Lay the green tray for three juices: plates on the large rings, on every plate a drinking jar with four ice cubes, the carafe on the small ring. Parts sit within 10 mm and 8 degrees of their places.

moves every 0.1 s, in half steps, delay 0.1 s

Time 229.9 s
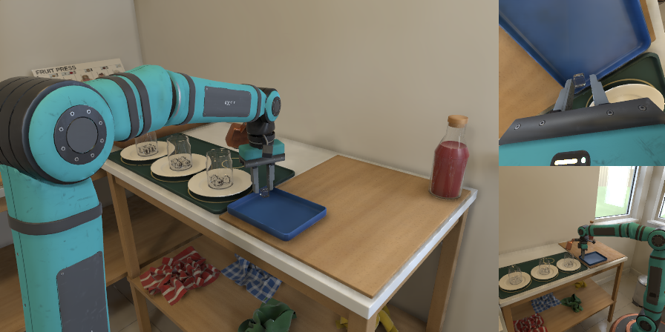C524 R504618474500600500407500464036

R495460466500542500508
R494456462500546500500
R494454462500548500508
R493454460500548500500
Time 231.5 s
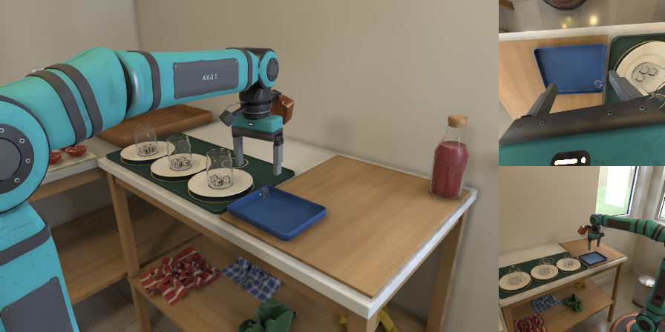C524 R501592451500600500420500560096

R497482484500518500500
R497488491500510500500
R498492494499506498500
hold
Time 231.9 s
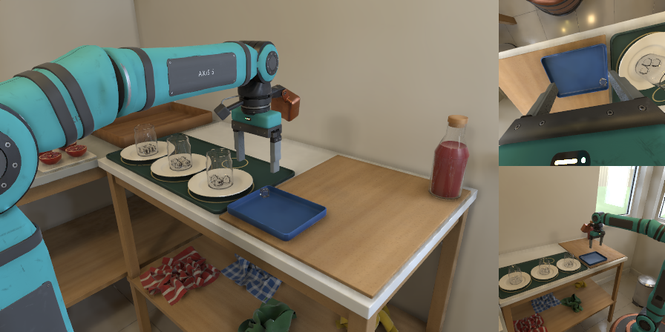C524 R501589448500600500428499569096

R499496496
R499498496500500500500
hold
R499498498
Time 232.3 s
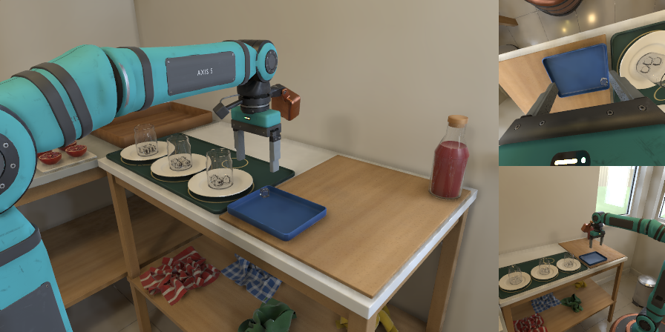C524 R501588448500600500429500570096

hold
R501498502500506500500
R499502504500514500500
R501504510499528498492
R502508514499538496500
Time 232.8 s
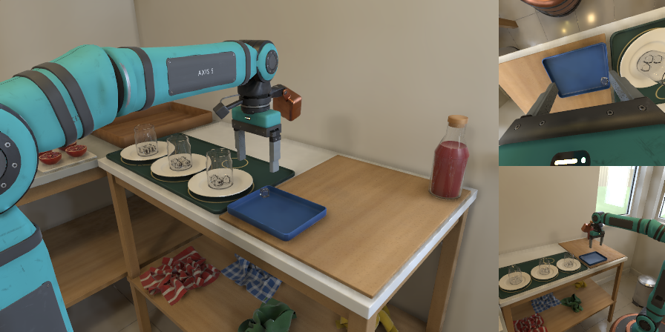C524 R501589449500600500432500573096

R504510518499546496491
R504510520501548496500
R504510520501550496495
R504510520501550496500
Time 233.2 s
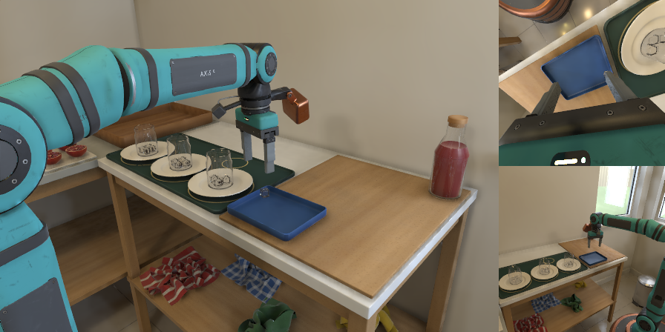C524 R502590452502600499451502587079

R504510520499550496496
R504512520499550496500
R504512518499550496495
R504512518499550496500
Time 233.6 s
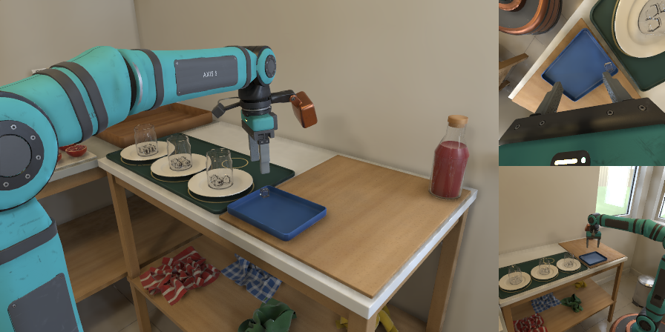C524 R503592455504600498477503597070

R504510518499550496496
R504510520499550496500
R504510520499552496495
R502510518501550496500
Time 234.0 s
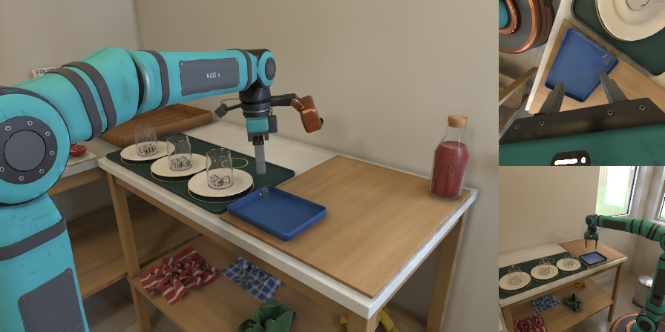C524 R503594458505600496505504600061

R502510518501550496496
R502510518501550496500
R504512520499550496495
R504512520499550496500
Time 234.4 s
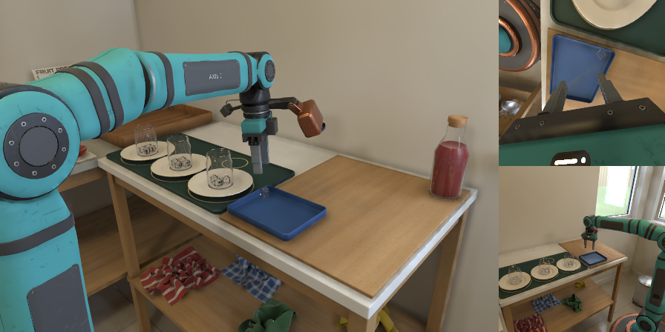C524 R504596461506600495532503595052

R504510520499550496496
R504510518499550496500
R504510518499552498495
R504512518499552498500
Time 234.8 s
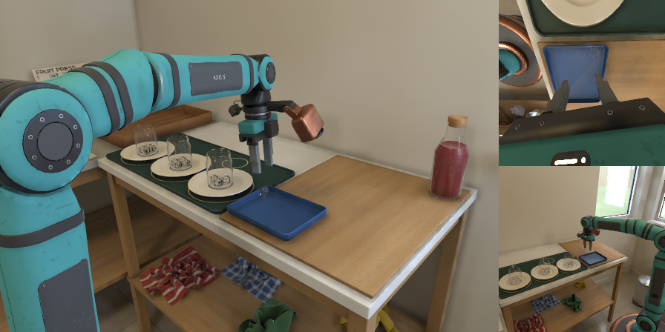C524 R505598465506599492557503582043

R504510518499550496496
R502510518499550496500
R502512520499550496495
R502514520501550496500
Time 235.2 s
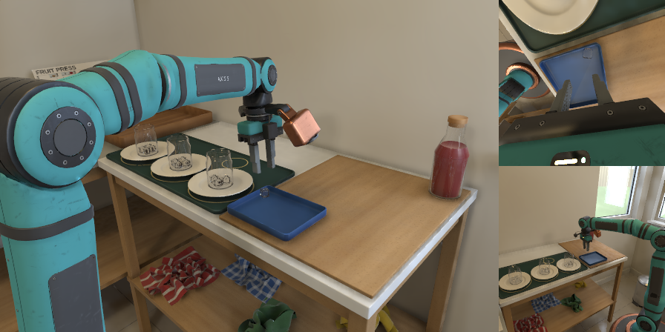C524 R505600468506599490578502563034

R504520518501548496497
R503532516501544496500
R502540512499534498500
R501542508500522500500
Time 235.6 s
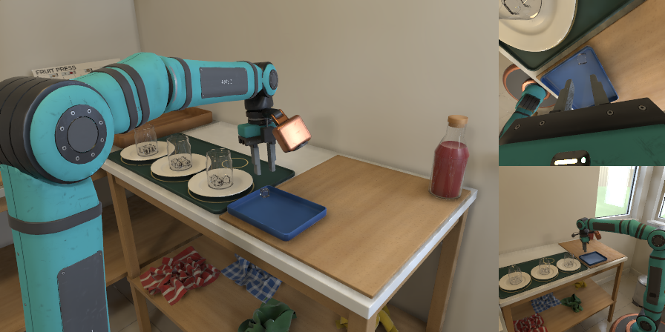C524 R506604471505599489591500541031

R501534502500512500500
R500522500
R499512498
hold
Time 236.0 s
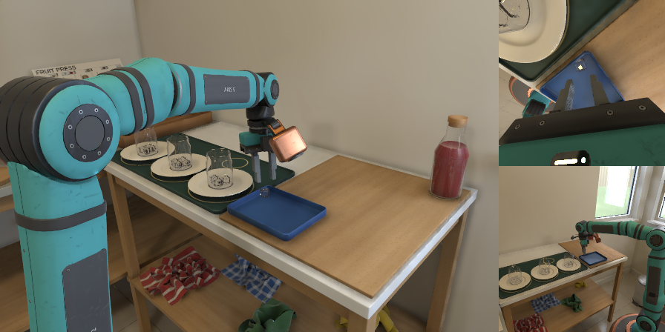C524 R506610472504599488594500534031

hold
hold
R502518499500496500500
R502536499500492500500
R502546499500490500500
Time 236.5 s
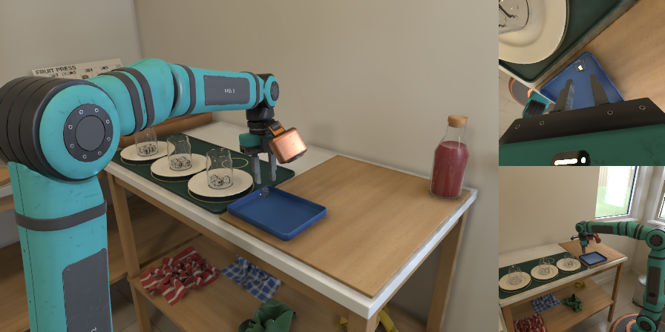C524 R506611472504599488594500534031

R502542499
R501528497
R499518498
R499508498
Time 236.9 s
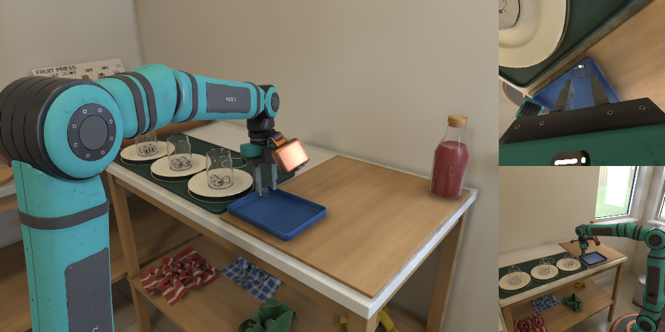C524 R507618472505599488592500538031

hold
hold
R499498498500500500487
hold
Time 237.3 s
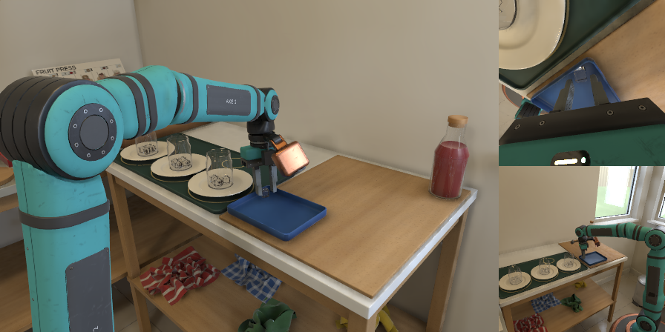C524 R507619472505599488592500538031

hold
hold
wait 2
R496466501
R489436506502496499500
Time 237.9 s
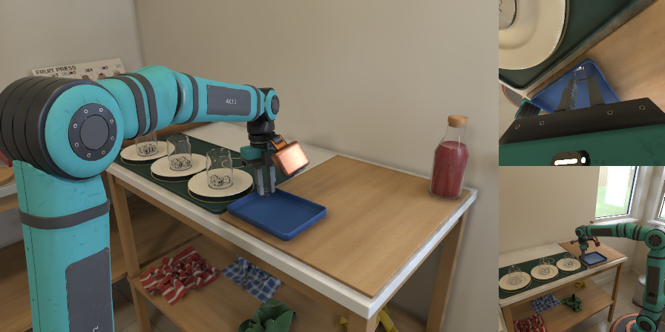C524 R507619472505599488592500538021

R468404519506488498500
R448388534512478498500
R427384547516470497500
R415388555518466496500
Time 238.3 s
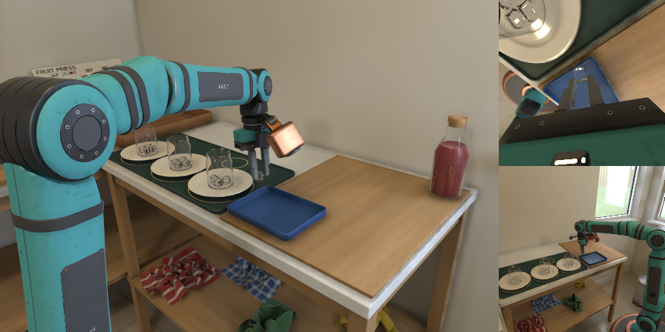C524 R502605475507599492590498544021

R403404564518462496500
R393426571520462496500
R391456572518464496500
R397480565516470497500
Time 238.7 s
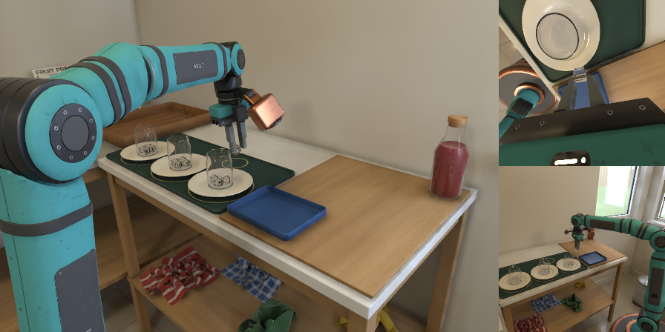C524 R487591486510599503579491561021

R421502549512478498500
R446512533508486499500
R470514516506492500500
R487510506
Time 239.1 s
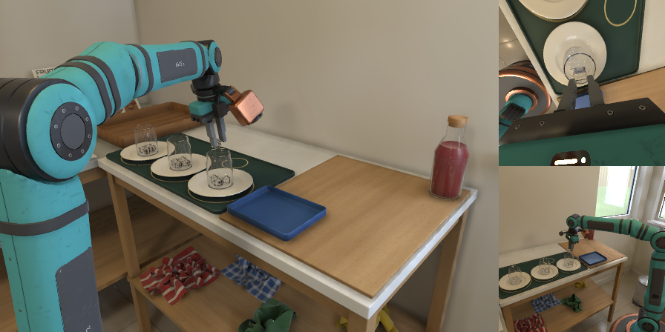C524 R474591494510599510571486569021

R496506501
hold
hold
hold
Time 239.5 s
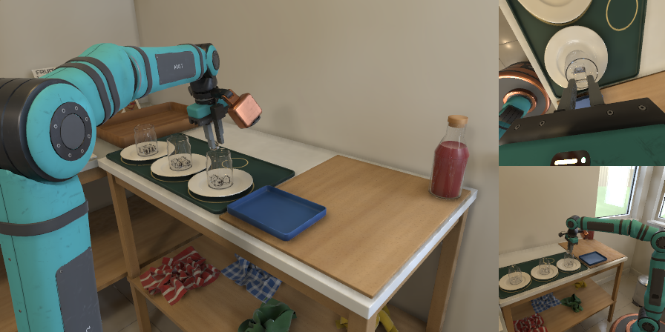C524 R473592495510599511570485570021

hold
R504516499
R505536503
R506556506
R506564511
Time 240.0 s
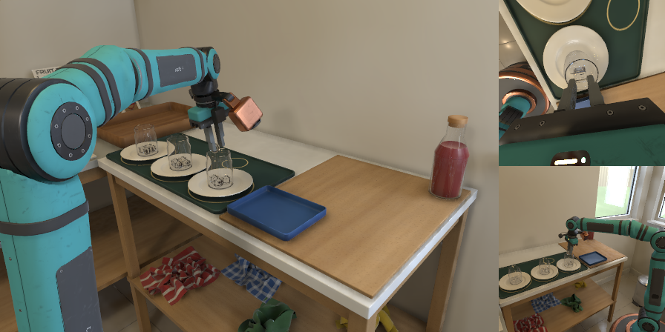C524 R474596495510599511570485570021

R503568509
R504568505
R503564503
R505558503500500500500
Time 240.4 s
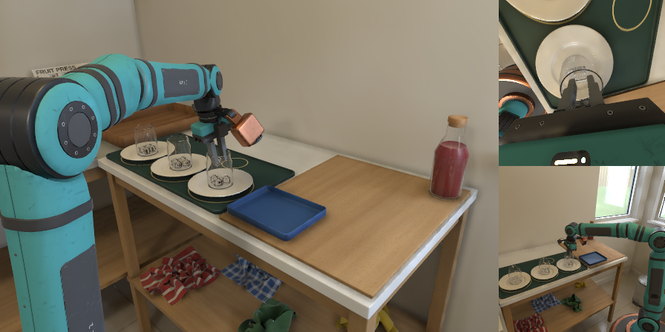C524 R475607497510599511570485570021

R504548501494500502500
R503536497490500501500
R501522491484500501500
R501510489484500501500
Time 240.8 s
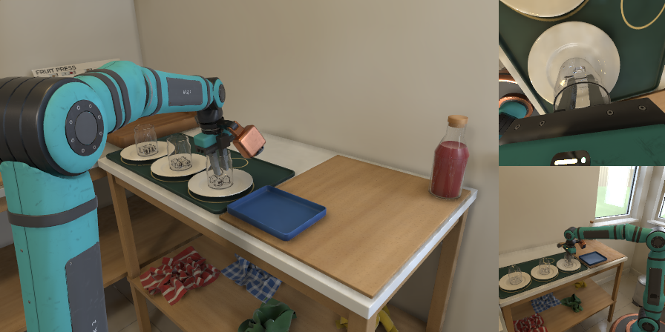C524 R475614497509599508570488570021

R501502497498500501500
R501498504513500500500
R500496506518500498500
hold
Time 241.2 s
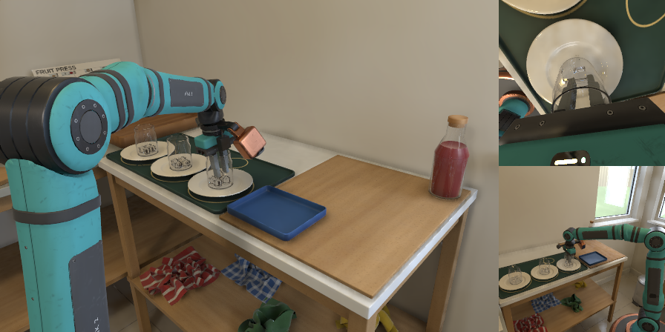C524 R475615497509599507570489570021

hold
hold
hold
hold
R501496497500500500510
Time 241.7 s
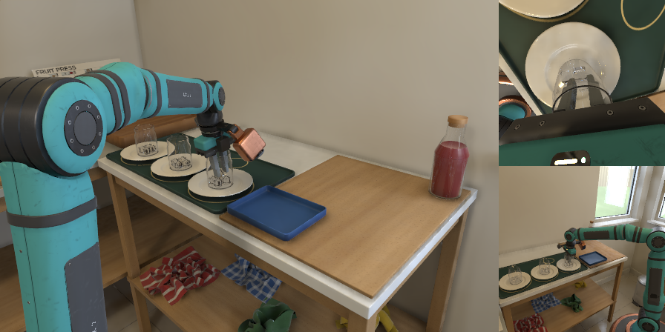C524 R475616498510599511570485570021

hold
R501498497500500500497
hold
hold
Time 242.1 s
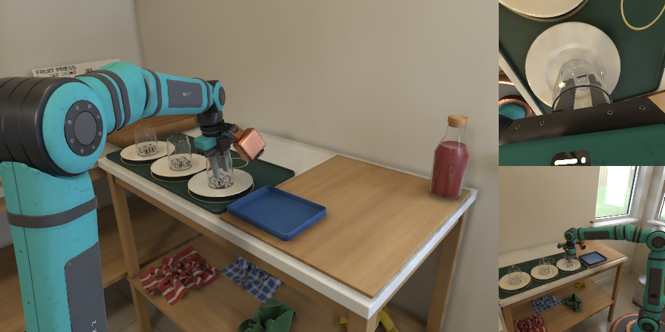C524 R475615498510599511570485570022

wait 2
R498474494
R495448491500500500493
R494416489
R498400488500498500500
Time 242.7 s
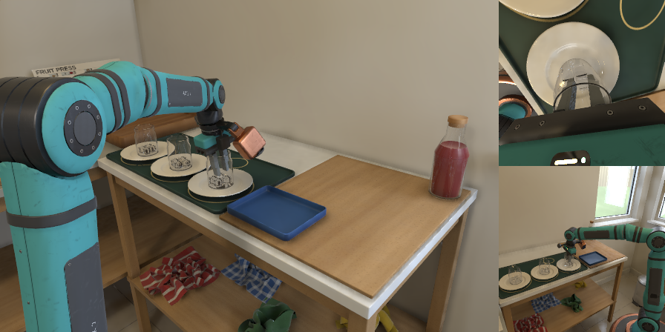C524 R475613497510599511570485570022

R520394485498494494500
R550400479496490489500
R588422473491484480500
R619448465489478472500
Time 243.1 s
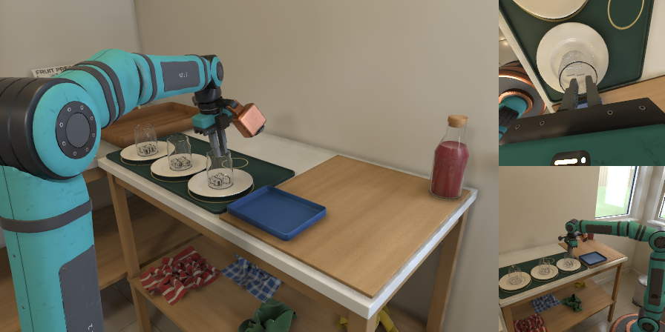C524 R477598496512599510568484572015

R637468461487474466500
R646478458486472465520
R648480457486472465500
R650480457486472465518
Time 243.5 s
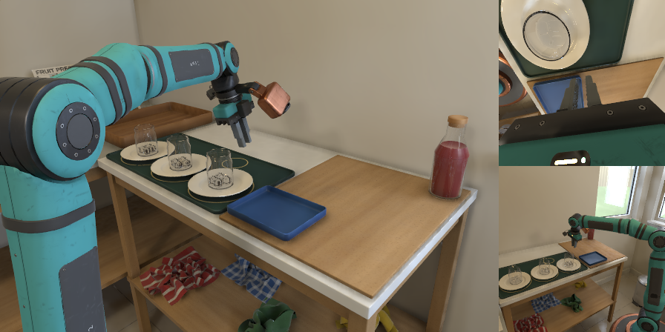C524 R497591490526596507555480581023

R651480459486472463500
R651478459486472463505
R649478459486470463500
R649478459486470463506
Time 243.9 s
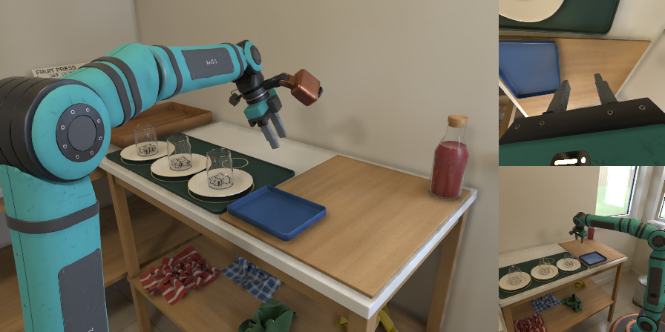C524 R520588484543590504538478590046

R649478459486470463500
R647478460486472463506
R647478462486472463500
R647478462486472463505
